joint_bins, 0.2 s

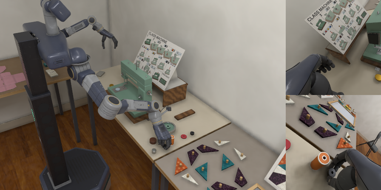R joints 80 73 -113 78 38 -72 108, 398 -574 798, -1 0 -100, 1 -100 0, 17, tips 15 32 124, 24 64 125, 6 64 125, -9 40 59, -21 40 53. L joints 71 76 -67 93 90 -76 -10, 504 299 1052, -3 -11 -99, -86 50 -3, 69, tips 15 -5 124, 21 -89 126, 4 -89 126, -13 -89 122, -27 -89 109. Torso joints 590. Base. Camera -303 -1429 1879, 45 70 -56, 84 -54 1

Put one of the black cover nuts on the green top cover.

129 130 130 131 129 126 127 6 128 129 127 128 128 128 128 128 128 128 128 127 128 129 127 128 128 128 128 128 128 128 182 128 128 128 128 128 128 128 128 128 128 128 128 128 128 128 128 128 128 128
